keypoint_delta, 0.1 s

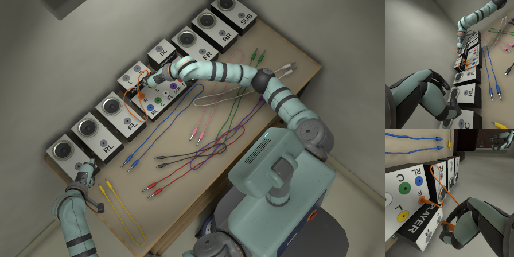R -175 1267 662, -48 66 58, -77 1 -64, 3, tips 15 26 92, 16 45 93, 5 38 53. L -326 1191 274, 1 97 26, -4 26 -97, 12, tips 14 -22 90, 14 -57 91, 6 -37 62. Base. Camera 1421, 0 94 34, 100 0 0

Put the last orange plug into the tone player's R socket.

R480506527493490502499490508t503524483i506479481m500500500 L500500500500502496500499504t500500500i500500500m500500500 B500500500
